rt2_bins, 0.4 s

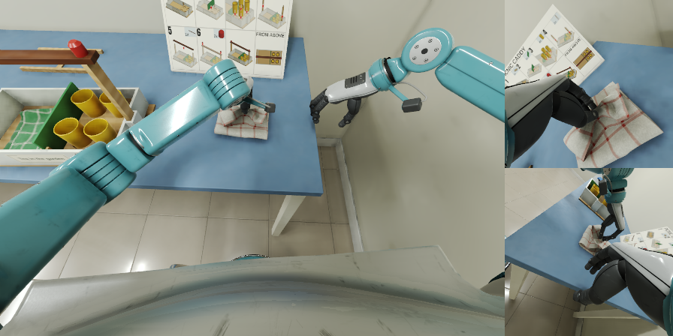R 492 -240 82, 0 0 -100, 35 94 0, 51, tips 15 14 125, 21 79 126, 4 79 125. L 579 -20 56, 12 -2 -99, -98 18 -12, 1, tips 16 -40 123, 21 -55 125, 4 -56 124. Base. Camera 146 -5 489, 47 -4 -88, -8 -100 0

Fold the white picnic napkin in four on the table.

0 128 128 128 128 128 128 122 128 128 128 128 128 128 128 128 128 139 126 112 128 126 128 254 128 128 128 128 128 128 128 128 128 128 128 128
